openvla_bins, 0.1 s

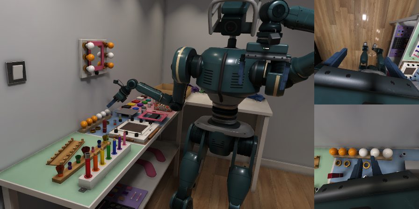R -307 4 1504, -74 64 22, 7 -26 96, 24. L 322 -66 726, -5 96 27, -88 -18 44, 110. Base. Camera 556, 5 -96 -27

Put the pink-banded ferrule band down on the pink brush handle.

128 124 146 127 127 126 56 128 128 128 128 128 128 255 128 128 128
